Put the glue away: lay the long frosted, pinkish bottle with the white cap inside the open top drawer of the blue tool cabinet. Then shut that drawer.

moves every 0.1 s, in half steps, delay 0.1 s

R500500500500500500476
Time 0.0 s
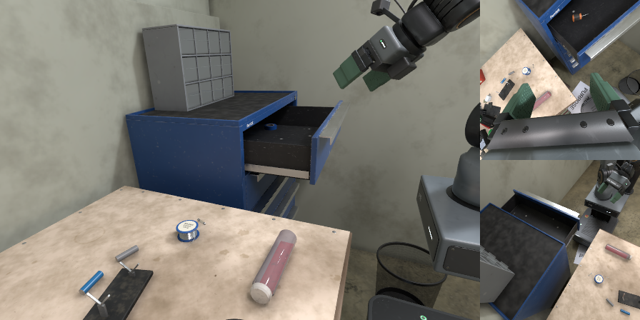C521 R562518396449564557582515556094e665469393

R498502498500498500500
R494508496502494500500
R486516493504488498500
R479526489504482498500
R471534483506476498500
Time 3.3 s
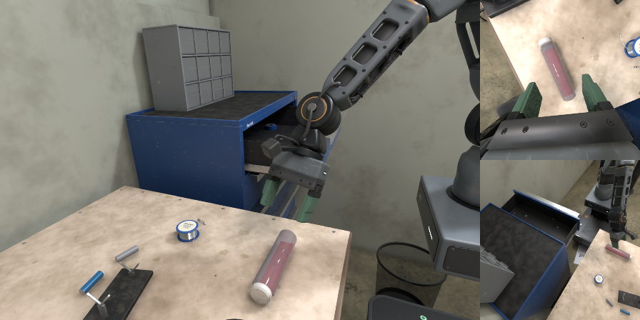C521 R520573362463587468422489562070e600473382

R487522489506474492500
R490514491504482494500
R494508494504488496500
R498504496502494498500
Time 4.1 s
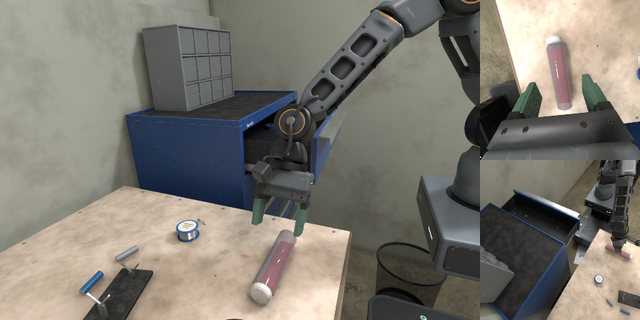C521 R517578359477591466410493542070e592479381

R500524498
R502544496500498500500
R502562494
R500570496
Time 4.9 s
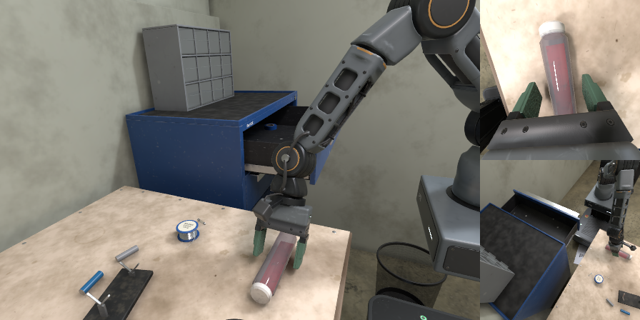C521 R516597358478591466409493542070e582488380

R500504500
hold
R500500500500500500480
R500500500
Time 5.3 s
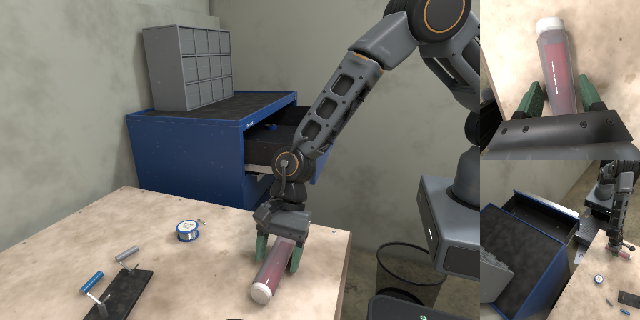C521 R516599358477591466409493542060e581489380

hold
hold
R500498500
R500490500500500500494
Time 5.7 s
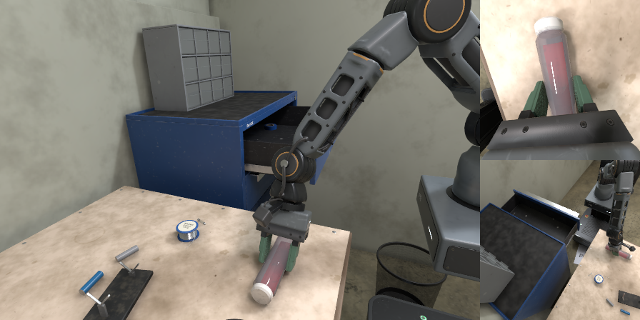C521 R516599358477591466409493542044e581489380

R502480500
R502460502
R502444506
R503438512
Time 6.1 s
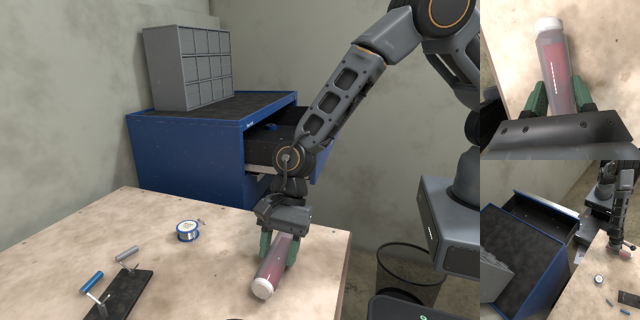C521 R517594358477591466409493542044e584486380

R503442518
R501458516
R501474512
hold
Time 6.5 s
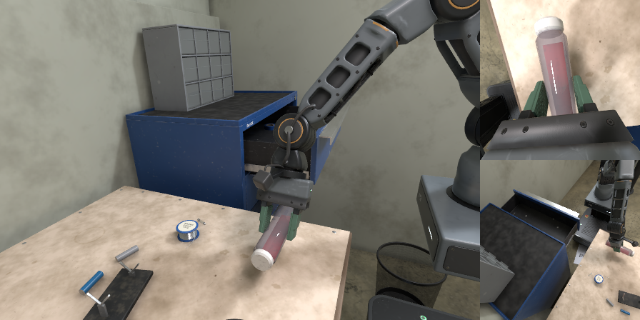C521 R517582361477591466409493542044e590480382

R500496502
hold
hold
R500494508
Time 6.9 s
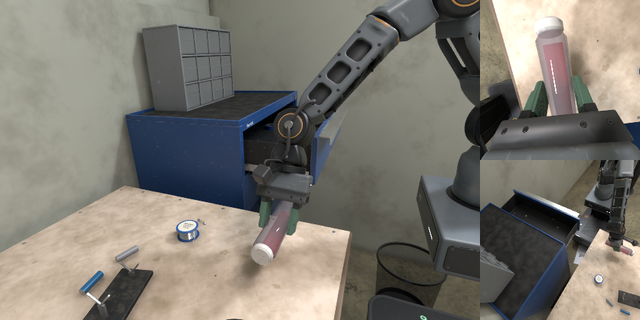C521 R517581362477591466409493542044e591480382

R499486516
R500474532
R500462548502502502500
R501448566502504504500
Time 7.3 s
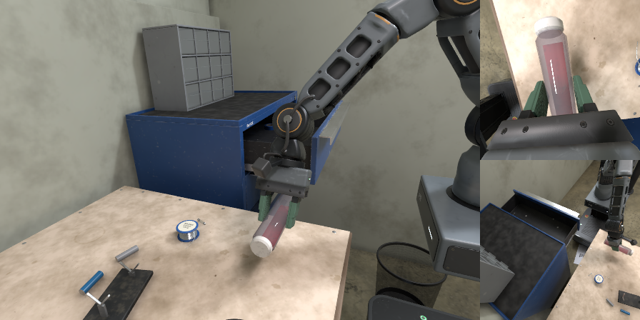C521 R517578365477591466409493542044e592479384

R500440578504506506500
R500438584506508506500
R500438586508510508500
R502442588508512508500
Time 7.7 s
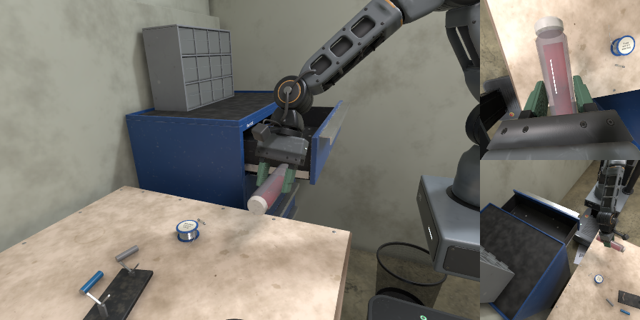C521 R517566381473591470412488545044e600474389

R505446592508512508500
R509452596508514506500
R511458598508514506500
R513464599506514506500
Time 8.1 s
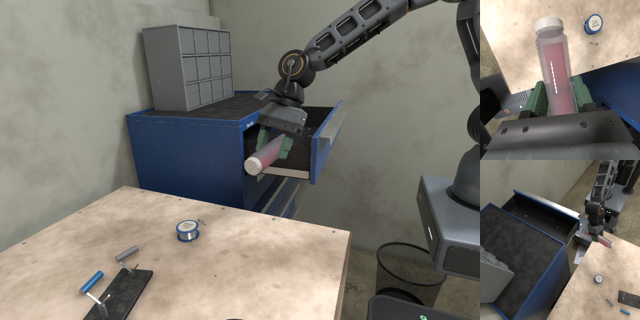C521 R518554401465591478417481552044e608470393

R515470601504514504500
R519474601502514502500
R523480601502512500500
R525488601498512498500
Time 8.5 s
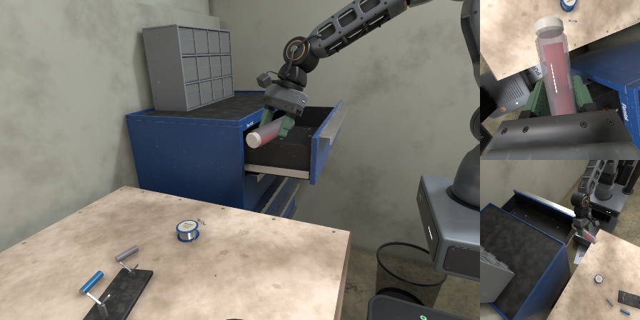C521 R522548422460591485423477560044e611469397

R527494601496512496500
R527498601494510496500
R529500601492508496500
R531504601492506494500
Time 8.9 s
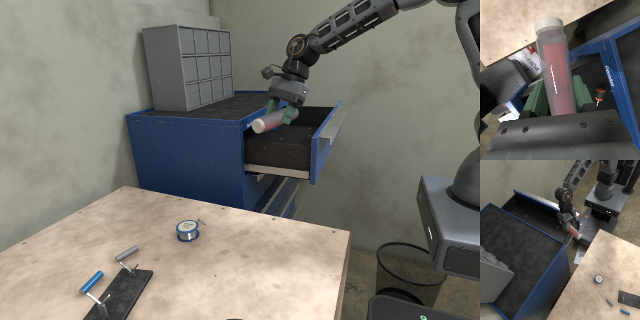C521 R528546444461591485428480567044e611472405

R531508599492504494500
R529522595492502496500
R526538587492502496500
R519562569494500496500
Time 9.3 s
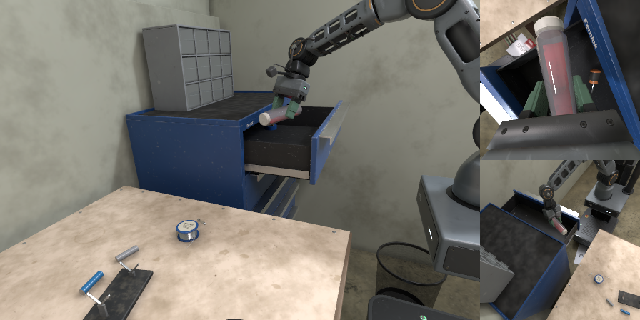C521 R534548465464591480430487570044e608478417

R514582549496500498500
R507594528
R505596512
R502586502
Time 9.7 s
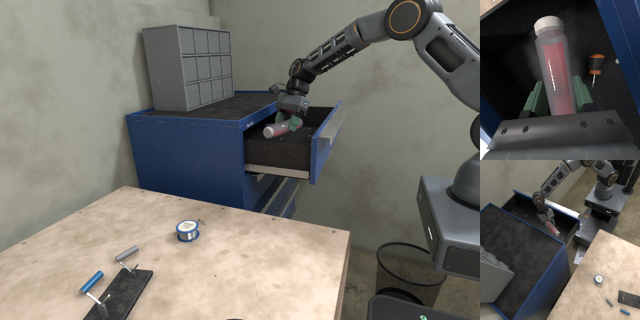C521 R537564477465591477430491570044e604487428

R500572500
R500554498
R500540498
R500528500
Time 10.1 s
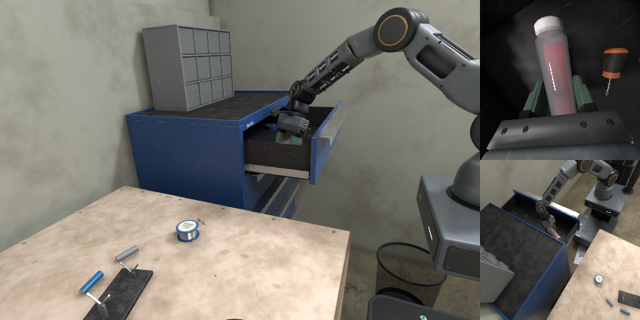C521 R538579477465591477430491570044e601493432

R500518500
R500508500
hold
hold
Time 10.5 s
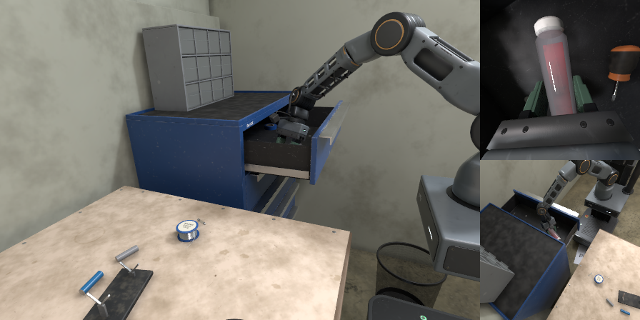C521 R538584477465591477430491571044e600494433

R500502500498500500518
R500500500
hold
R500500500500500500500
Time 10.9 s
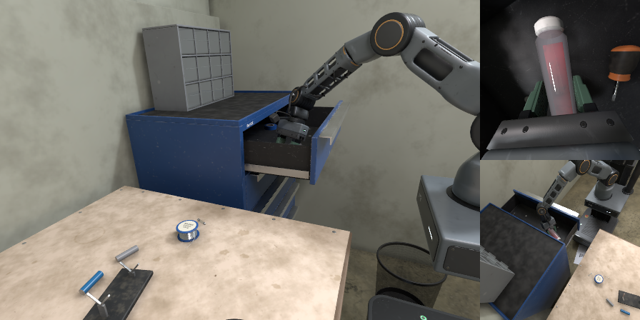C521 R538584477466591477430491571044e600494433

hold
R500498498
R500496500
R500494500
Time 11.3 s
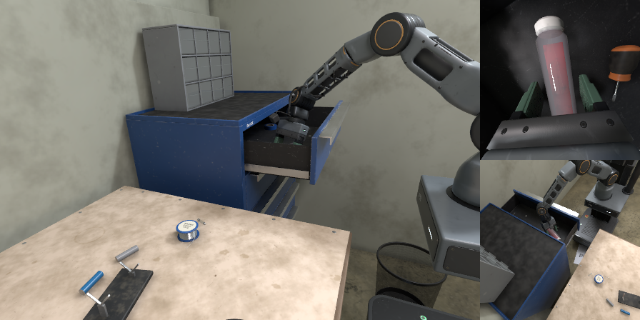C521 R538584477466591477430491571062e600494433

R500488500
R500478500
R502458502
R502436502500500500460
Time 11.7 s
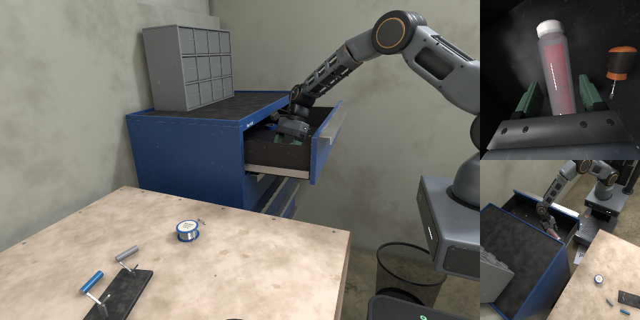C521 R538581477466591477430491571062e600493432

R504416502500500500460
R506404502500500500460
R518398503502500500500
R532404502504502500460
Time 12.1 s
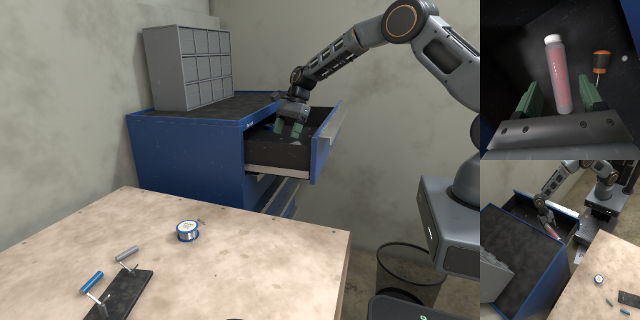C521 R539564477465591477430491571060e604487428

R560426499508504502460
R582452498512504501460
R598474497516506503467
R602490497520508503500
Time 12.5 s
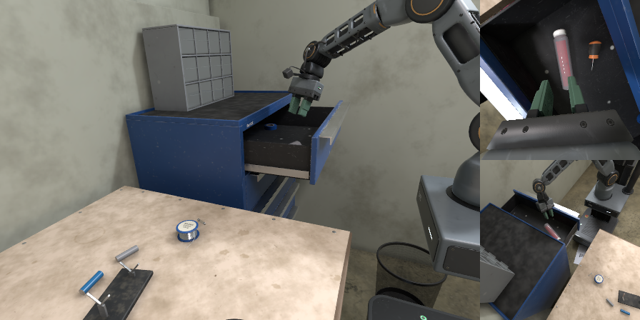C521 R551548477464592484432486572024e614476420

R606498497522510503500
R606500497522510501500
R606500499522508501500
R604502499520508501500
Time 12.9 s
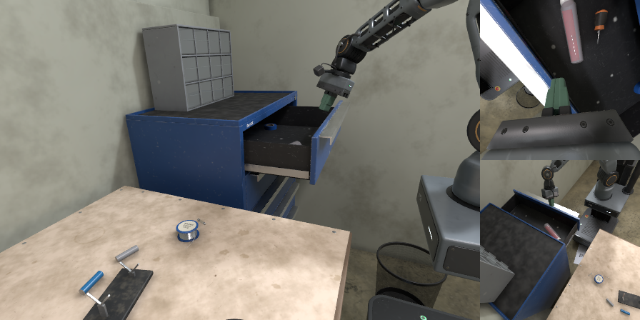C521 R573547476461592501437473573000e627468407

R602510497518508501500
R594524497516506501500
R568546499510504502500
R534564502506502500500
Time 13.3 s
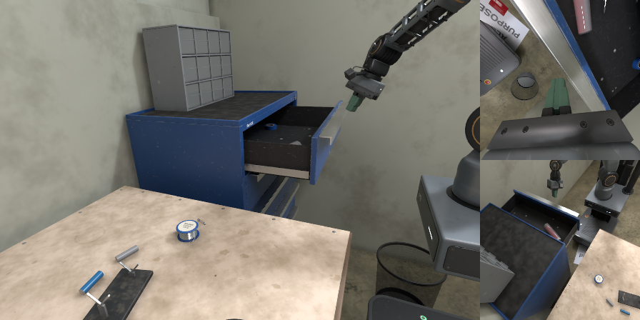C521 R592548476460591514441463572000e635465397

R498558508
R473538513
R461520518
R461508518
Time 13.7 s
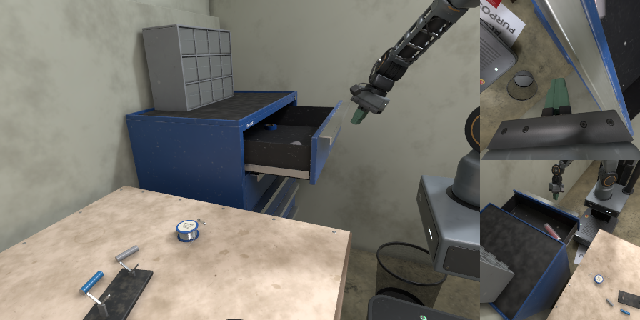C521 R596560477460590518442460571000e634466403

R461502518500502502500
R459500518
R449500525
R439500529502500502500
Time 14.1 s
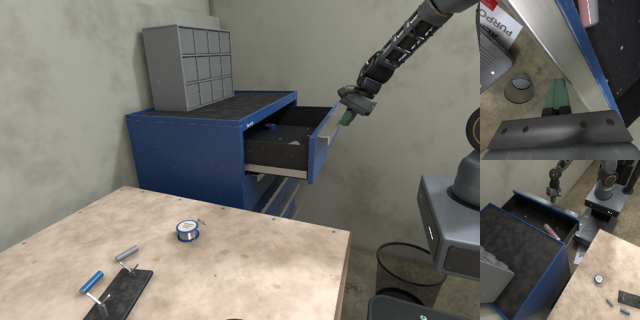C521 R588561481460590519443460571000e631467408

R429502532502500504500
R424502534
R420502536500502504500
R420502536
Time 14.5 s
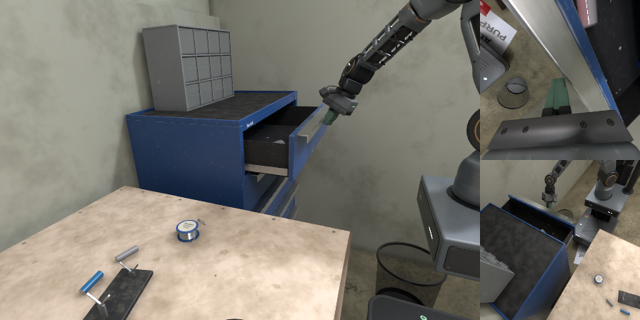C521 R574561487459589519443458571000e625471415

R422502536502500504500
R424502534502500504500
R431502529
R441502525500500502500
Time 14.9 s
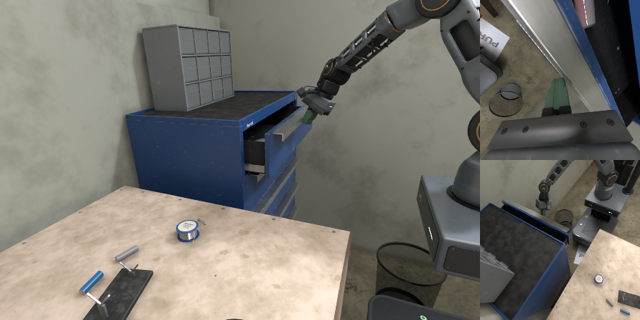C521 R558561495456588520445456571000e617477422

R451502520
R461502518502500502500
R467502514
R473502511
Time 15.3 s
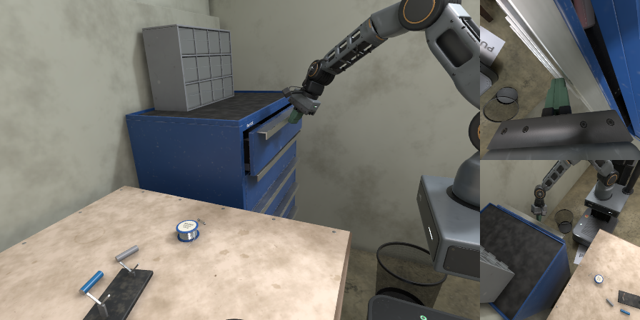C521 R547561500455587521446455571000e611482427

R478502509500500502500
R482502507
hold
hold
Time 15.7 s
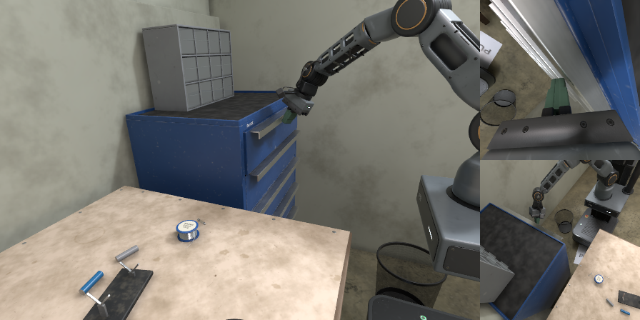C521 R542562502455587521446454571000e609484429

hold
R500500500
R502500500
R508500498
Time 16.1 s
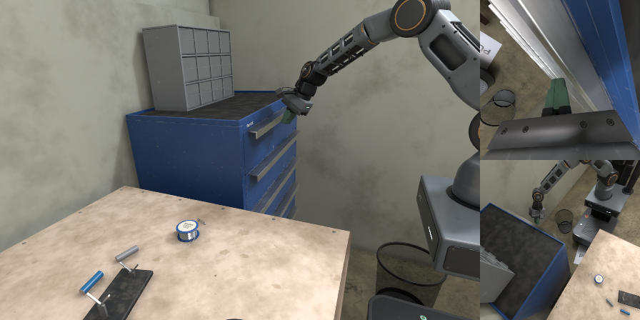C521 R542562502454586521446454571000e608484429

R516498493500500500540
R529498487500500498540
R543498480500500498540
R559490473498500496540
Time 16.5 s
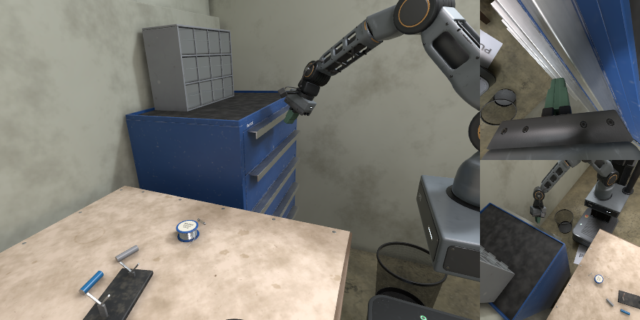C521 R546561501455587521446455571000e610482427

R571480468496500494540
R572468466496500494540
R567460469498500494540
R553458475498500494540
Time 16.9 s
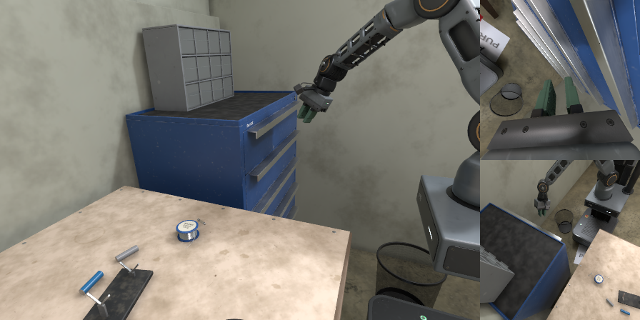C521 R560558494458588520445458572024e618475420

R541464482498500496540
R527476489498500498540
R518484493500500498540
R508492496500500498534
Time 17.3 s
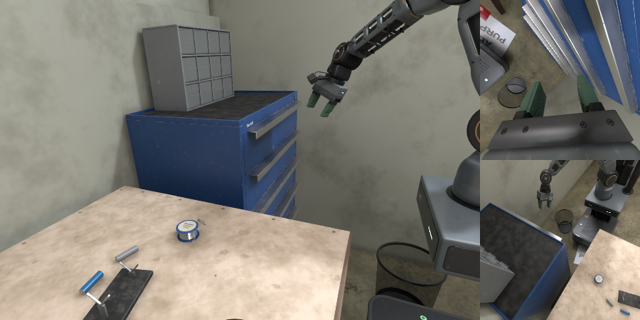C521 R569550490460590519444460572060e624470413

R502498498
hold
hold
hold
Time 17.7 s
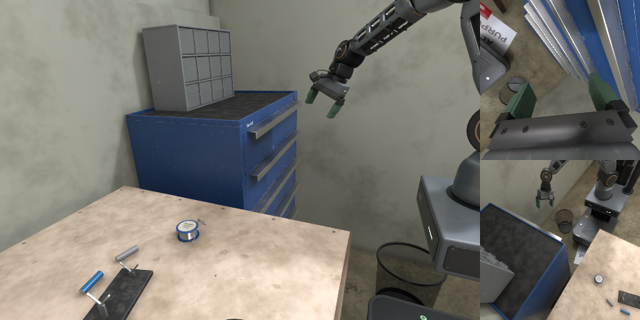C521 R570549489460590519444460572094e625470412

hold
hold
hold
hold
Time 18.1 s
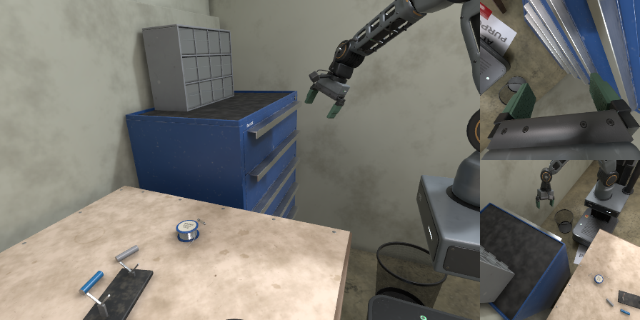C521 R570549489460590519443460572094e625470412

hold
hold
hold
hold
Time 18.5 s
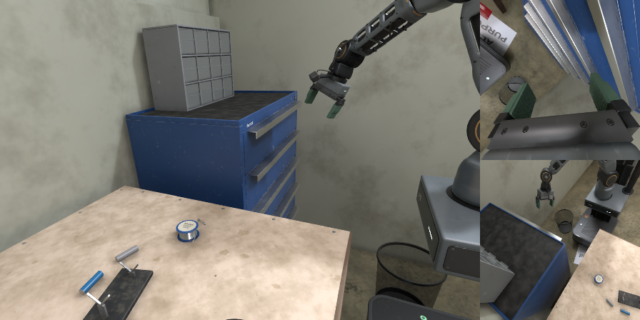C521 R570549489460590519443460572094e625470412

hold
hold
hold
hold
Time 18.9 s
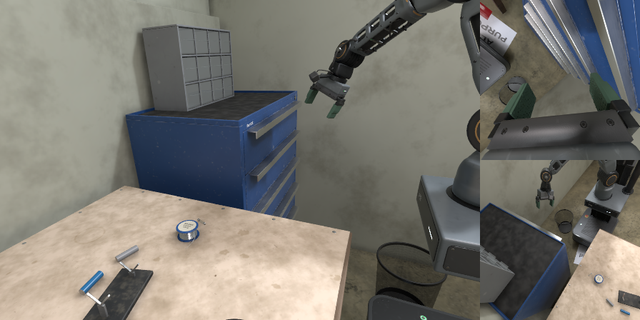C521 R570549489460590519443460572094e625470412

done
